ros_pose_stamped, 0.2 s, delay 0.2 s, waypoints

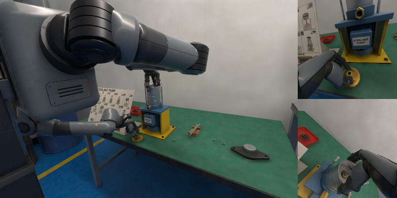R 575 16 290, -1 -7 -100, 100 6 -1, 78, tips 16 0 124, 28 94 125, 6 94 125, -14 43 56. L 423 50 28, 22 -34 -91, -85 -53 -1, 6, tips 16 -30 123, 25 -59 125, 6 -45 64, -14 -43 56. Base. Camera -94 -499 456, 74 61 -27, 62 -78 -8
right_pose: {position: {x: 0.5752, y: 0.0162, z: 0.2899}, orientation: {x: 0.683, y: 0.729, z: -0.029, w: 0.023}}
right_gripper: {position: 0.0781}
right_thumb: {thumb_x: 0.0162, thumb_y: -0.0003, thumb_z: 0.1241}
right_index: {index_x: 0.0279, index_y: 0.0941, index_z: 0.1255}
right_middle: {middle_x: 0.0056, middle_y: 0.0944, middle_z: 0.1247}
right_ring: {ring_x: -0.0136, ring_y: 0.0432, ring_z: 0.0562}
left_pose: {position: {x: 0.4233, y: 0.0503, z: 0.0279}, orientation: {x: 0.855, y: -0.475, z: 0.185, w: 0.097}}
left_gripper: {position: 0.0058}
left_thumb: {thumb_x: 0.0162, thumb_y: -0.0297, thumb_z: 0.1233}
left_index: {index_x: 0.0246, index_y: -0.0590, index_z: 0.1248}
left_middle: {middle_x: 0.0056, middle_y: -0.0450, middle_z: 0.0637}
left_ring: {ring_x: -0.0136, ring_y: -0.0428, ring_z: 0.0565}
base: {forward: 0.0000, left: 0.0000, turn_left: 0.000}

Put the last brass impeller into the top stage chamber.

right_pose: {position: {x: 0.5748, y: 0.0164, z: 0.2888}, orientation: {x: 0.682, y: 0.730, z: -0.029, w: 0.024}}
right_gripper: {position: 0.0630}
right_thumb: {thumb_x: 0.0171, thumb_y: 0.0124, thumb_z: 0.1253}
right_index: {index_x: 0.0279, index_y: 0.0911, index_z: 0.1259}
right_middle: {middle_x: 0.0056, middle_y: 0.0900, middle_z: 0.1248}
right_ring: {ring_x: -0.0134, ring_y: 0.0427, ring_z: 0.0566}
left_pose: {position: {x: 0.4237, y: 0.0509, z: 0.0285}, orientation: {x: 0.855, y: -0.475, z: 0.185, w: 0.097}}
left_gripper: {position: 0.0000}
left_thumb: {thumb_x: 0.0202, thumb_y: -0.0437, thumb_z: 0.1192}
left_index: {index_x: 0.0236, index_y: -0.0470, index_z: 0.1201}
left_middle: {middle_x: 0.0056, middle_y: -0.0441, middle_z: 0.0636}
left_ring: {ring_x: -0.0133, ring_y: -0.0420, ring_z: 0.0564}
base: {forward: 0.0001, left: 0.0000, turn_left: 0.000}
